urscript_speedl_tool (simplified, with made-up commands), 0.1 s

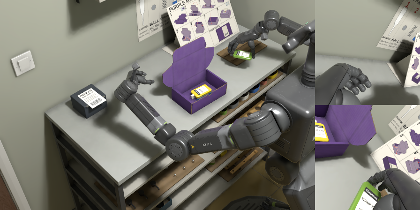R 377 1173 1594, 0 100 0, -96 0 28, 94, tips 15 -5 125, 21 98 126, 4 110 124, -12 101 121, -28 101 104. L -77 1131 1377, 70 50 51, 62 -6 -79, 45, tips 15 -17 124, 21 -77 125, 4 -77 125, -12 -78 122, -28 -79 109. Base. Camera 2177, -2 68 73, 100 3 0

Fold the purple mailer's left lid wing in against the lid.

right: speedl(in_tool([0.191, 0.076, 0.000, 0.02, -0.02, -0.71]), a=5)
right: rq_move(44)
right: set_thumb([0.000, 0.000, 0.000])
right: set_index([0.000, 0.000, 0.000])
right: set_middle([0.000, 0.000, 0.000])
right: set_ring([0.000, 0.000, 0.000])
right: set_little([0.000, 0.000, 0.000])
left: speedl(in_tool([0.000, 0.000, 0.000, 0.00, 0.00, 0.00]), a=5)
left: rq_move(136)
left: set_thumb([0.000, 0.000, 0.000])
left: set_index([0.000, 0.000, 0.000])
left: set_middle([0.000, 0.000, 0.000])
left: set_ring([0.000, 0.000, 0.000])
left: set_little([0.000, 0.000, 0.000])
set_base([0.000, 0.000, 0.00])
